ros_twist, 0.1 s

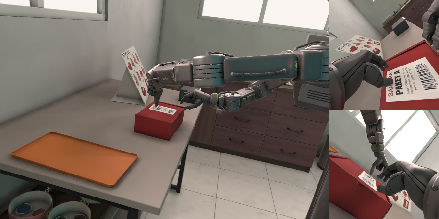R 530 83 916, 71 21 -67, 64 20 74, 17, tips 13 24 104, 20 54 105, 5 53 105, -9 34 55, -18 33 50. L 654 119 905, 13 -19 -97, -55 80 -23, 29, tips 14 -17 105, 20 -57 106, 5 -58 105, -8 -34 56, -18 -33 50. Base. Camera 76 1046 1261, 47 -82 -34, -84 -53 12

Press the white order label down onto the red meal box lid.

right_twist: {linear: {x: -0.071, y: -0.147, z: 0.053}, angular: {x: 0.00, y: 0.00, z: 0.00}}
right_gripper: {position: 0.016}
right_thumb: {thumb_x: 0.000, thumb_y: 0.000, thumb_z: 0.000}
right_index: {index_x: 0.000, index_y: 0.000, index_z: 0.000}
right_middle: {middle_x: 0.000, middle_y: 0.000, middle_z: 0.000}
right_ring: {ring_x: 0.000, ring_y: 0.000, ring_z: 0.000}
right_little: {little_x: 0.000, little_y: 0.000, little_z: 0.000}
left_twist: {linear: {x: -0.004, y: 0.002, z: -0.056}, angular: {x: 0.00, y: 0.00, z: 0.00}}
left_gripper: {position: 0.025}
left_thumb: {thumb_x: 0.000, thumb_y: 0.000, thumb_z: 0.000}
left_index: {index_x: 0.000, index_y: 0.000, index_z: 0.000}
left_middle: {middle_x: 0.000, middle_y: 0.000, middle_z: 0.000}
left_ring: {ring_x: 0.000, ring_y: 0.000, ring_z: 0.000}
left_little: {little_x: 0.000, little_y: 0.000, little_z: 0.000}
cmd_vel: {linear: {x: 0.000, y: 0.000}, angular: {z: 0.00}}
